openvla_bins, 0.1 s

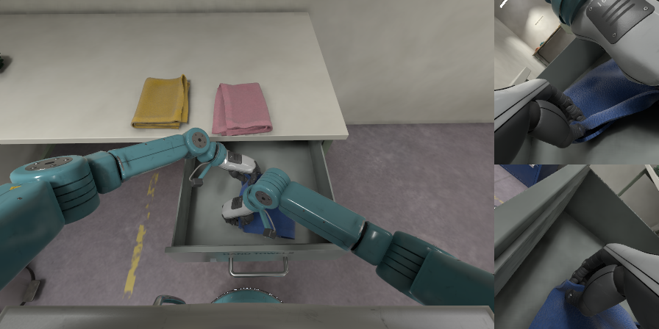R -15 168 671, 18 56 81, -97 -3 24, 4, tips 16 41 121, 21 58 124, 4 61 124. L 1 50 715, 17 52 83, -98 13 12, 0, tips 12 -44 122, 21 -54 125, 4 -57 125. Base. Head 0 57. Camera 1323, 0 -54 -84

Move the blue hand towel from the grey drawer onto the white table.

129 128 128 128 129 127 0 128 127 129 128 128 128 128 127 128 128 128 128 128 128 128 0 128 128 128 128 128 128 128 128 128 128 128 128 128 128
